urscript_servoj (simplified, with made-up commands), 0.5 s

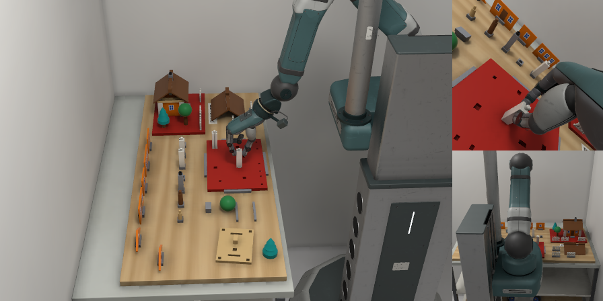R joints -90 36 132 -27 0, 45 463 83, 0 4 -100, 1 100 4, 5, tips 15 33 124, 15 60 126, 7 44 70. Torso joints 687. Base. Camera -1356 550 1118, 81 -3 -59, -4 -100 -1
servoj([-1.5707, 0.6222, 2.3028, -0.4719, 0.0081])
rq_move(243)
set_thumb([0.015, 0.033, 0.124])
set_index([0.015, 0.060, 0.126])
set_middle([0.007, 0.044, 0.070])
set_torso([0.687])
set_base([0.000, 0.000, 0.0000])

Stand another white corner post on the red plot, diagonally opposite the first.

servoj([-1.5702, 0.6352, 2.2994, -0.4813, 0.0077])
rq_move(255)
set_thumb([0.015, 0.036, 0.124])
set_index([0.016, 0.058, 0.125])
set_base([0.000, 0.000, -0.0003])
